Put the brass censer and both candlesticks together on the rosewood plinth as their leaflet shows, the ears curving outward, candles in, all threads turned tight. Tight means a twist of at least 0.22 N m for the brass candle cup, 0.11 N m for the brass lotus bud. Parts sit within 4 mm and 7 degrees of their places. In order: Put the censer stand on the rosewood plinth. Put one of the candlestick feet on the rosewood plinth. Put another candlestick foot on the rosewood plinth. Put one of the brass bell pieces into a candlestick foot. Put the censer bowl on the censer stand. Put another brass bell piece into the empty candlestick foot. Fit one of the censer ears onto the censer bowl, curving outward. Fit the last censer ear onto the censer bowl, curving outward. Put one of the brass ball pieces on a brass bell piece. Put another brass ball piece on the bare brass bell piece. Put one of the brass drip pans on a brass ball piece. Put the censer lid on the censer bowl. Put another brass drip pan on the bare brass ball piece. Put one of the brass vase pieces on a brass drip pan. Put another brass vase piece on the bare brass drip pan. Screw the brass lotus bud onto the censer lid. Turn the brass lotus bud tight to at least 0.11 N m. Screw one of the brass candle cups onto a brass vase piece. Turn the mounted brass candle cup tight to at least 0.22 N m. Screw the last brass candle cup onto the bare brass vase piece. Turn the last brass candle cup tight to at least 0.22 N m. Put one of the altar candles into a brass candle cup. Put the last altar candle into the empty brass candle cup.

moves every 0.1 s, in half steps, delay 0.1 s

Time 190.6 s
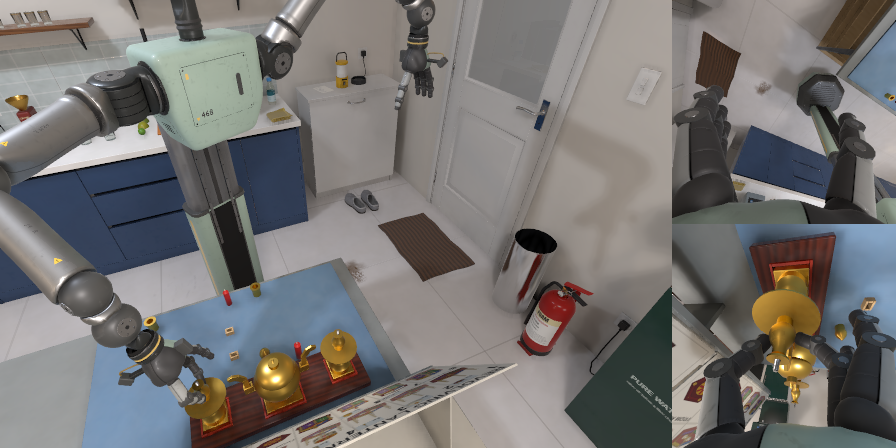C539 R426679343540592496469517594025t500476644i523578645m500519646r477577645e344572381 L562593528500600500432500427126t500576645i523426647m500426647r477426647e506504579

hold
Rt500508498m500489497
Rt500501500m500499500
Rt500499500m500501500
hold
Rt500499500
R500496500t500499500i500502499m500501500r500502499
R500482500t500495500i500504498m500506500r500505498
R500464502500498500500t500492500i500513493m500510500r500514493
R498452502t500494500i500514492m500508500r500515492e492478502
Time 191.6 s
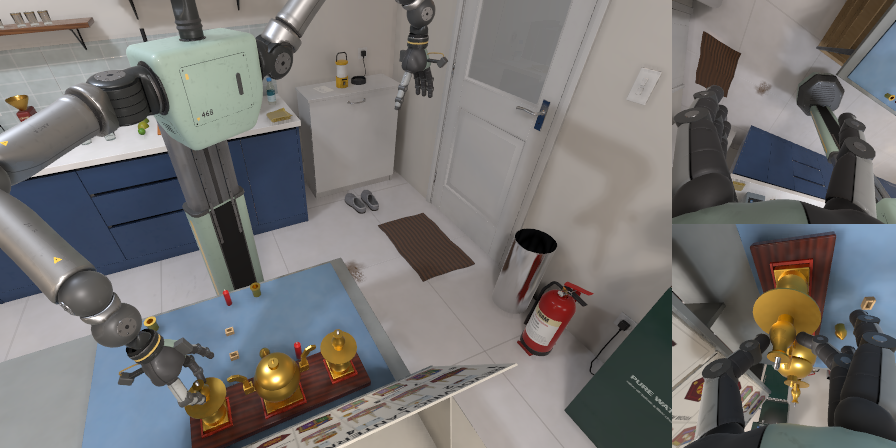C539 R426678343540592496469517594032t500473645i523579644m500523646r477579644e343572381 L562593528500600500432500427126t500576645i523426647m500426647r477426647e506504579

R499452504500498500500t500498500i500513492m500504500r500516490
R504464511500492502500i500511492r500512491
R512478520501486506500i500509493r500509493
R521492530500476508500i500507494
R524504538498470511500i500505496
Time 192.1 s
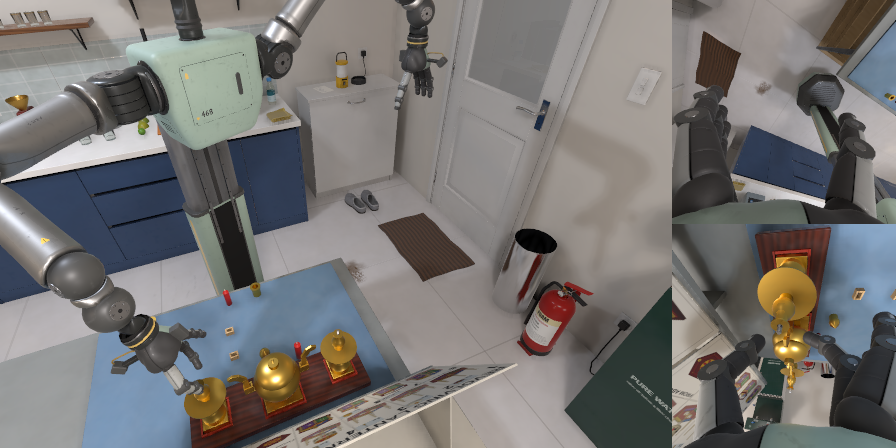C539 R428668345537593499461516591044t500469645i523599632m500530647r477600631e344567381 L562593528500600500432500427126t500576645i523426647m500426647r477426647e506504579

R522506536498472511500r500501499
R517504531500478508500
R508502519499486506500
hold
R498498500500500500500
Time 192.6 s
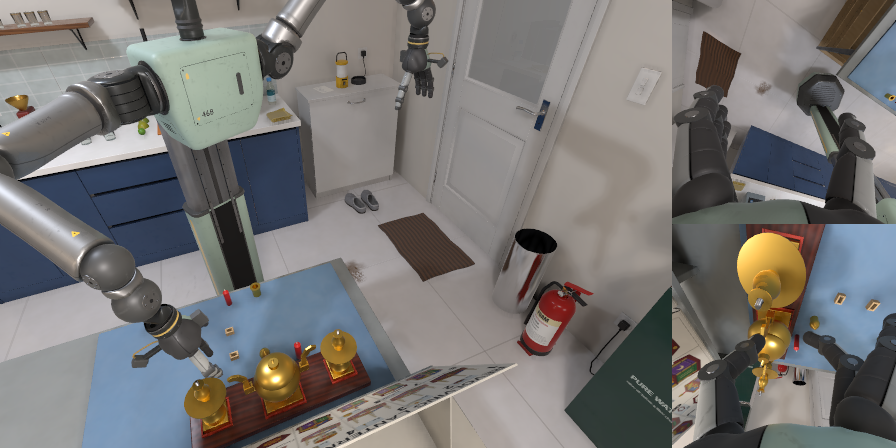C539 R432670353530595505443514581044t500469645i523603629m500530647r477602629e350567379 L562593528500600500432500427126t500576645i523426647m500426647r477426647e506504579

hold
hold
hold
Rt500498501i500499502m500502501r500499501
Rt500487504i500492507m500512503r500493506
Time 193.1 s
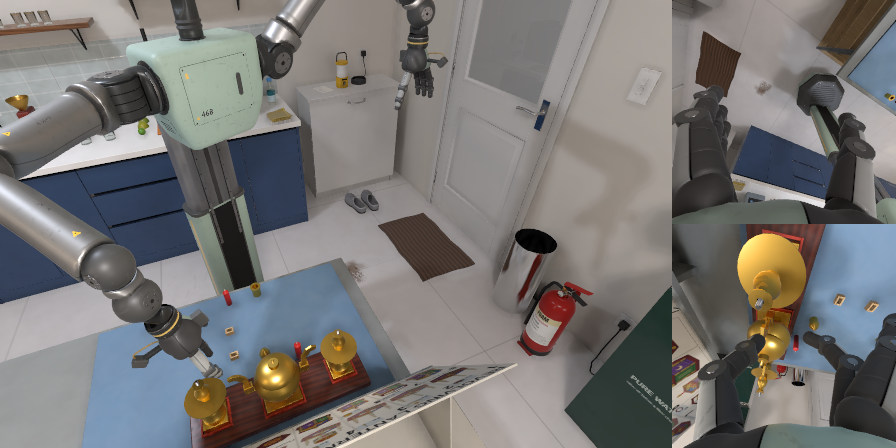C539 R432670352530595505443514581044t500468645i523603629m500530647r477602629e350567379 L562593528500600500432500427126t500576645i523426647m500426647r477426647e506504579

Rt500475504i500482513m500523503r500483512
Rt500464501i500476515m500536500r500476515
Rt500467497m500533497r500478512
Rt500478496i500493503
Rt500487497i500500499
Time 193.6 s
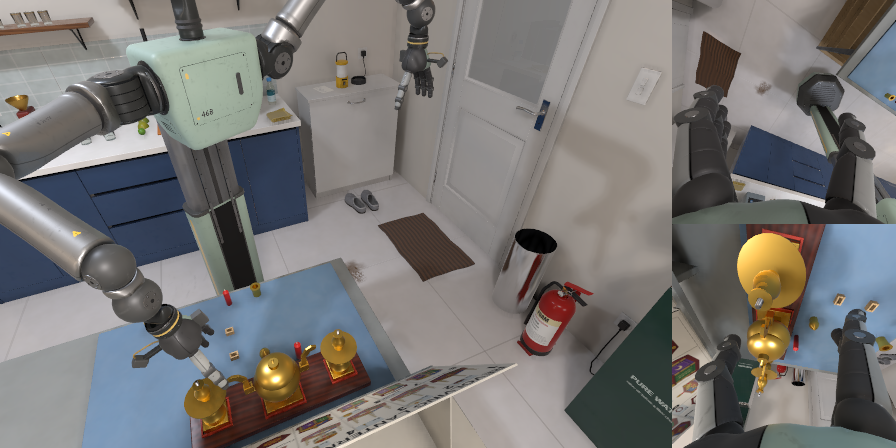C539 R432670353530595505443514581122t500431647i523574648m500571648r477576646e350567379 L562593528500600500432500427126t500576645i523426647m500426647r477426647e506504579

Rt500493498i500503497
Ri500504497
R501486506500498500500t500502499i500498498m500497500r500496500
R504464509500494502500t500506499i500494498m500493500r500493500
R510464520499486504500t500509500i500491498m500490500r500491500
